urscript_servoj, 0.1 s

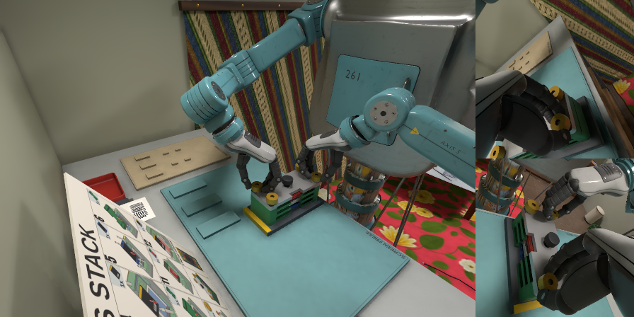R joints 68 11 -64 65 94 -94 -88, 456 -24 99, 0 0 -100, -74 68 0, 21, tips 15 29 124, 24 65 125, 6 66 125. L joints 43 35 -63 132 49 -73 4, 312 31 98, 0 0 -100, -26 97 0, 18, tips 15 -32 123, 23 -65 125, 6 -64 124. Torso joints 321. Base. Camera 752 322 443, -49 -70 -52, -82 57 0
servoj([1.1928, 0.1882, -1.1232, 1.1327, 1.6358, -1.6351, -1.5424]) # right
rq_move(199) # right
set_thumb([0.015, 0.029, 0.124]) # right
set_index([0.024, 0.065, 0.125]) # right
set_middle([0.006, 0.066, 0.125]) # right
servoj([0.7531, 0.6150, -1.0997, 2.2999, 0.8540, -1.2661, 0.0709]) # left
rq_move(208) # left
set_thumb([0.015, -0.032, 0.123]) # left
set_index([0.023, -0.065, 0.125]) # left
set_middle([0.006, -0.064, 0.124]) # left
set_torso([0.321])
set_base([0.000, 0.000, 0.0000])

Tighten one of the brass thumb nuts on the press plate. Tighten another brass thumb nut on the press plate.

servoj([1.0837, 0.3505, -1.0710, 1.4423, 1.5046, -1.3706, -1.0054]) # right
rq_move(249) # right
set_thumb([0.017, 0.052, 0.116]) # right
set_index([0.022, 0.056, 0.122]) # right
set_middle([0.005, 0.055, 0.121]) # right
servoj([0.8906, 0.5871, -1.1390, 2.1102, 1.2845, -1.2534, -0.5195]) # left
rq_move(248) # left
set_thumb([0.018, -0.047, 0.118]) # left
set_index([0.022, -0.056, 0.122]) # left
set_middle([0.006, -0.057, 0.122]) # left
